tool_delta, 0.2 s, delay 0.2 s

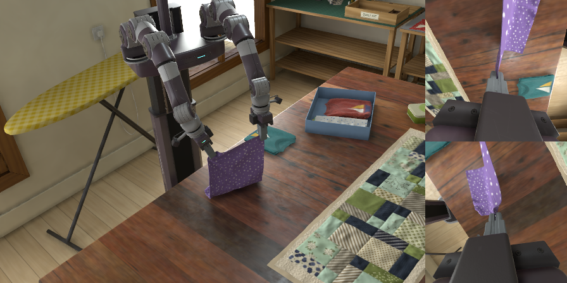R -86 950 1312, 34 93 15, 41 -1 -91, 2. L 120 951 1407, 3 100 1, -41 0 91, 2. Base. Camera 1214, -5 56 83, 100 9 0

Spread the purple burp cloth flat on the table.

R490528523499500500498 L501472526500500500499 B500500500
